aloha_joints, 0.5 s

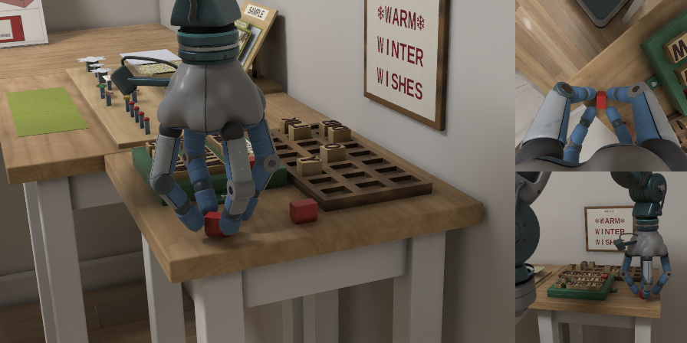R joints 51 -6 22 111 0 48 -46, 428 -384 29, 0 0 -100, 100 4 0, 33, tips 0 -26 158, 26 0 157, 0 26 158, -26 0 158. Torso joints 515. Base. Camera 155 -1108 337, 38 86 -33, 91 -41 -4
[0.885, -0.113, 0.378, 1.931, -0.002, 0.833, -0.807, 0.21, 0.000, -0.026, 0.158, 0.026, 0.000, 0.157, 0.000, 0.026, 0.158, -0.026, 0.000, 0.158, 0.515, 0.000, 0.000, 0.000]

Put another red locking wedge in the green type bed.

[0.884, -0.113, 0.379, 1.932, -0.002, 0.830, -0.807, 0.07, 0.000, -0.020, 0.158, 0.019, 0.000, 0.157, 0.000, 0.021, 0.158, -0.020, 0.000, 0.158, 0.515, 0.000, 0.000, -0.001]
